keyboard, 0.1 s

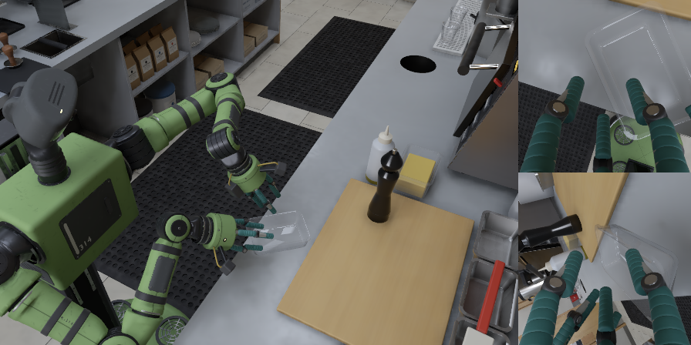R 0 878 702, 85 47 25, -31 82 -48, 48. L 21 874 813, 48 88 0, 22 -12 -97, 47. Camera 966, 0 69 73, 100 1 0

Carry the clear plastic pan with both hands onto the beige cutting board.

R> d1 f4 L> f4
